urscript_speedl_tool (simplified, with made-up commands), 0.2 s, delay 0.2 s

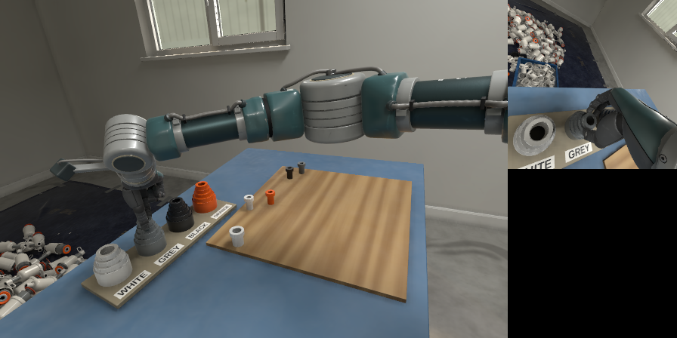R -260 319 515, -1 100 1, -38 -1 93, 27, tips 15 26 124, 24 68 125, 6 67 125, -10 42 56, -22 42 51. Base. Camera 406, -3 40 92, 100 9 0

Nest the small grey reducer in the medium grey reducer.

speedl(in_tool([0.001, 0.000, 0.002, 0.00, 0.00, 0.00]), a=5)
rq_move(151)
set_thumb([0.000, -0.009, 0.000])
set_index([0.000, 0.007, 0.000])
set_middle([0.000, 0.012, 0.000])
set_ring([0.001, -0.014, 0.024])
set_little([-0.004, 0.001, 0.012])
set_base([0.000, 0.000, 0.00])
